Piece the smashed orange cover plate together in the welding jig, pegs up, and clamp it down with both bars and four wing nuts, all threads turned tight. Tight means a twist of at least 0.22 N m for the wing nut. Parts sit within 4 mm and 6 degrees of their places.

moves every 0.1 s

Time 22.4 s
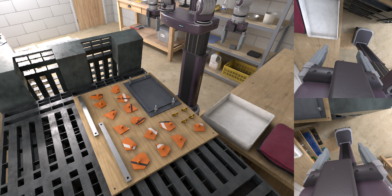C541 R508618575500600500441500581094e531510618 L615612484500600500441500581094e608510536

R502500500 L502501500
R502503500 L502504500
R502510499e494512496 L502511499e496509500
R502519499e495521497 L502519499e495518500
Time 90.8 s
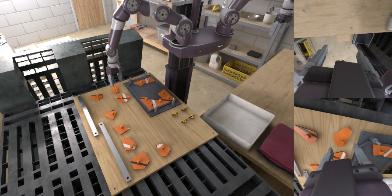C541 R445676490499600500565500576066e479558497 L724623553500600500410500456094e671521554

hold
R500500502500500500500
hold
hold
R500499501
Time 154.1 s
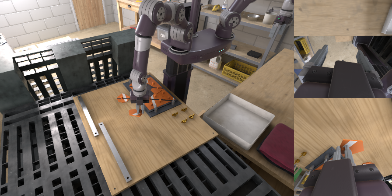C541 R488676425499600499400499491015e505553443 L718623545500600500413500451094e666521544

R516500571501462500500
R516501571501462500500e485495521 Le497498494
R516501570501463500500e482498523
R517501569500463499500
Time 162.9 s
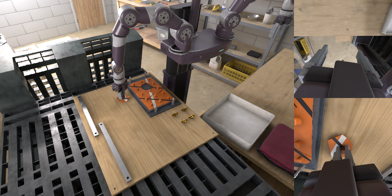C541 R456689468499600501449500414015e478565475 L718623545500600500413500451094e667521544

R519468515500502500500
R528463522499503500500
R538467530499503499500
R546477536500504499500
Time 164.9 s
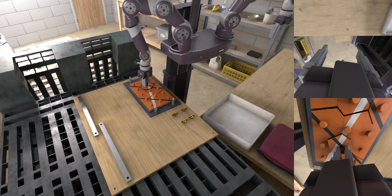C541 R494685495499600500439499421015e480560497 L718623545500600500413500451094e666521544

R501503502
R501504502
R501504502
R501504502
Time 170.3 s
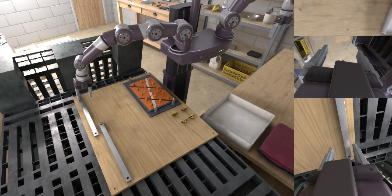C541 R401679456486599493414484451050e469589475 L718623545500600500413500451094e667521544

R519515458
R518515461
R516512468
R512507479
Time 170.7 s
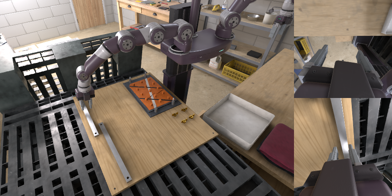C541 R406685439485599493414484451036e472593466 L718623545500600500413500451094e667521544

R508505488
R504507496
R503511500
R502511502
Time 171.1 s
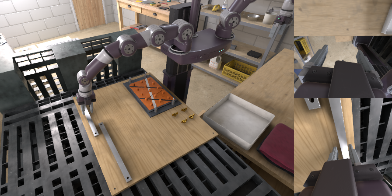C541 R408689435486599493414484451036e473598463 L718623545500600500413500451094e667521544

R502507502500500500500
R503503503
hold
hold
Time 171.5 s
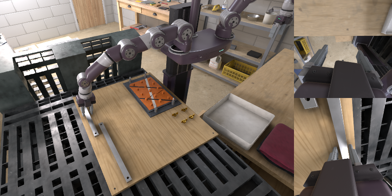C541 R407691434486599493414484451036e474603463 L718623545500600500413500451094e667521544

R505498504500500500464
hold
hold
R504499503
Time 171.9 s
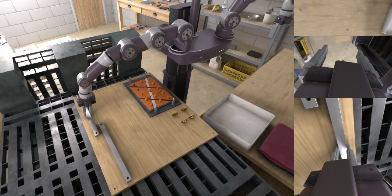C541 R407691435486599494414485451025e474603463 L718623545500600500413500451094e667521544

hold
hold
R504490503
R505480504
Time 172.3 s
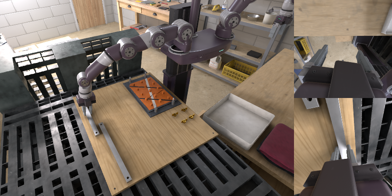C541 R407689435486599494414484451025e473601463 L718623545500600500413500451094e667521544

R509468506499500501500
R516463510
R525466514
R533477518
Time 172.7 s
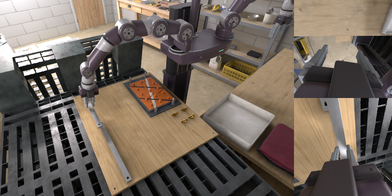C541 R415676438485599493414483451025e474578464 L718623545500600500413500451094e667522544

R541489523
R546496526
R550499527
R552499528
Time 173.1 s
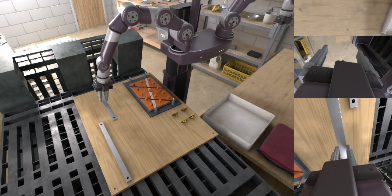C541 R434675448485599492414483451025e480562468 L718623545500600500413500451094e667521544

R552500528501500499500
R552500528502500500500
R551500529
R551500530
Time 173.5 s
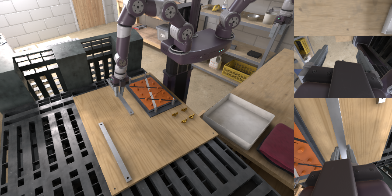C541 R456675458484598495414483451025e486553471 L718623545500600500413500451094e667521544

R551500528499500498500
R550500528498500498500
R547500528498500498500e501498505 Le497498497
R543500526
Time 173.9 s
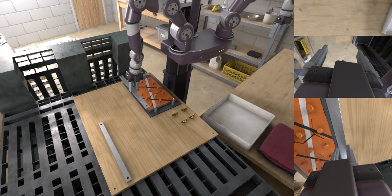C541 R477675468485599492414483451025e489549475 L718623545500600500413500451094e666521544

R536501521
R528500516
R519500511
R511500508
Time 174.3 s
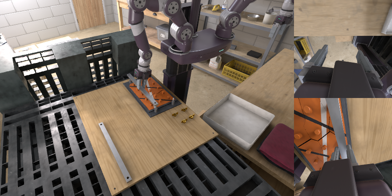C541 R488675473486599492414484451025e489549478 L718623545500600500413500451094e666521544

R505500505
R502499503
hold
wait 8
R499500502
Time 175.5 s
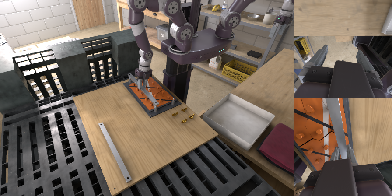C541 R488675474486599492414484451025e489550478 L718623545500600500413500451094e666521544

hold
hold
hold
R501501502
R501503501
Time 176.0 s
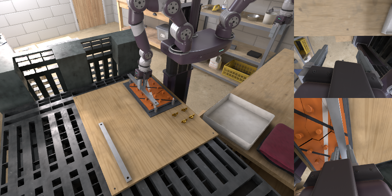C541 R488676474486599492414484451025e489550478 L718623545500600500413500451094e666521544

R501504501
R501504501
R501504502
R501504502
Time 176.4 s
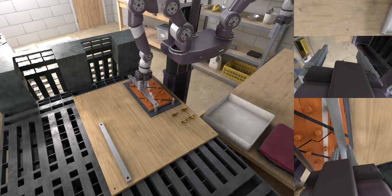C541 R488678473486599492414484451025e488552477 L718623545500600500413500451094e666521544

R501504502
R500504502
hold
R500500502
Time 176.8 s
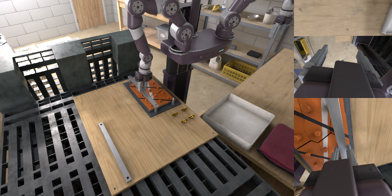C541 R488679473486599492414484451025e487554477 L718623545500600500413500451094e667521544

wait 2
R500502502
R500504502
R500506502
R501506503
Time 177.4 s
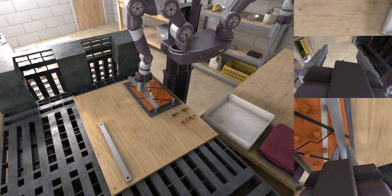C541 R488681473486599492414484451025e486556477 L718623545500600500413500451094e666521544

R501506503
R501504502
R501502502
hold
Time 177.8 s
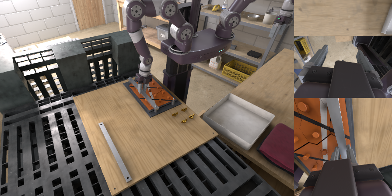C541 R488683473486599492414484451025e485558476 L718623545500600500413500451094e667521544

hold
hold
R500500502500500500512
hold
hold
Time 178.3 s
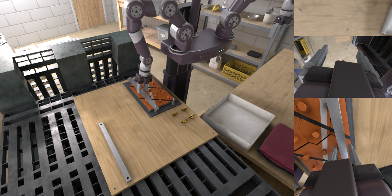C541 R488683473486599492414484451037e485559476 L718623545500600500413500451094e667521544

hold
hold
hold
R499492501
R498483498
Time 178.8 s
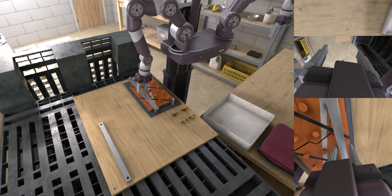C541 R488681473486599492414484451037e485557476 L718623545500600500413500451094e666521544

R494476492
R488475483
R481482473
R475491463
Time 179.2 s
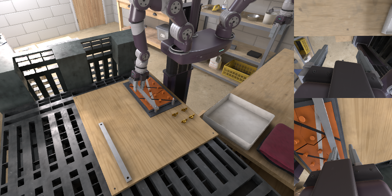C541 R482672464486599492414484451037e492547472 L719623545500600500413500451094e666521544

R469497452499500499500
R465499446499500499523
R465499448e497512468 Le496498496
R468499451e496515471
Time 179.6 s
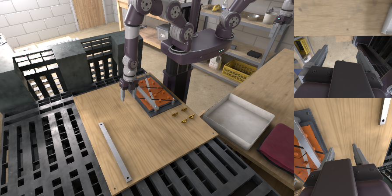C541 R467672442487599493414485452060e493548461 L718623545500600500413500451094e666521544

R468500450
R464500445500500500500
R462500443
R464501445
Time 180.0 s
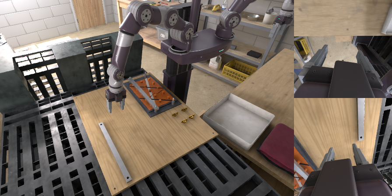C541 R451672419488599494414486451060e492556451 L718623545500600500413500451094e667521544

R469504452
R475507461
R481509472
R488509484
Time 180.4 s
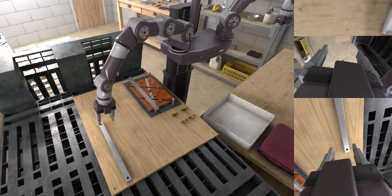C541 R441675403488599494414486452060e489571444 L718623545500600500413500451094e667521544

R493507493
hold
R500501502
hold
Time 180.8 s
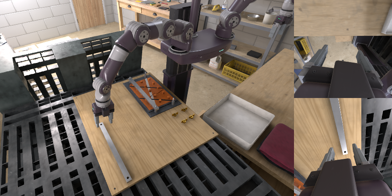C541 R440676401487599493414485452060e489574443 L718623545500600500413500451094e667521544

R501500502
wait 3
R503501500
R505503495
R509506488500499500500
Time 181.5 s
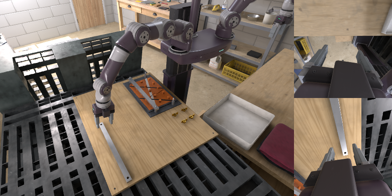C541 R441677400487599493414485452060e489576442 L718623545500600500413500451094e667521544

R513509481500499500477
R517513474
R519515470500500500500
R519514472
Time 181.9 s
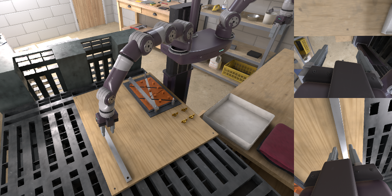C541 R446682389487599494414486451037e493585436 L718623545500600500413500451094e667521544

R517511478
R512507486
R508505494
R504507499
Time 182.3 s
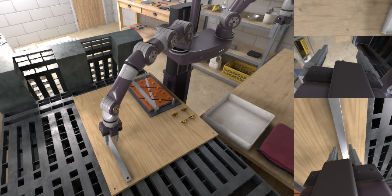C541 R450686380487599494414486451037e497593432 L718623545500600500413500451094e667521544

R502511503
R501510504
R502506504
R503502505
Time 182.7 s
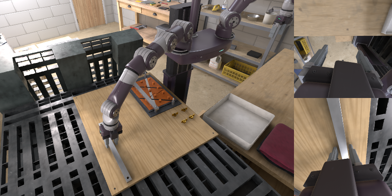C541 R450691379487599494414486451037e497600432 L718623545500600500413500451094e667521544

hold
hold
hold
R503498505500500500464
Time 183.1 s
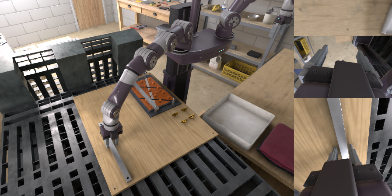C541 R450691380487599494414486451037e497600432 L718623545500600500413500451094e667521544

hold
hold
hold
hold
hold
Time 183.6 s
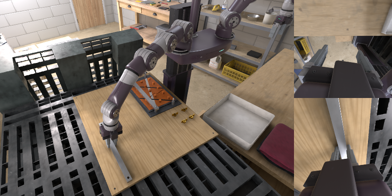C541 R450691379487599494414486451025e497600432 L718623545500600500413500451094e667521544

R503490506
R504480506
R506467508
R510462513
